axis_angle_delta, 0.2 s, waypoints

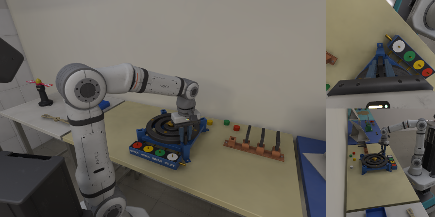R 344 -244 104, 3 2 -100, -44 90 0, 22. Base. Camera -313 -282 560, 88 17 -43, 17 -98 -4

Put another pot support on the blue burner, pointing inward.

position: 0.0 -0.1 2.1; rotation: -0.09 -0.99 -0.09 0.1
base: 0.0 0.0 0.0
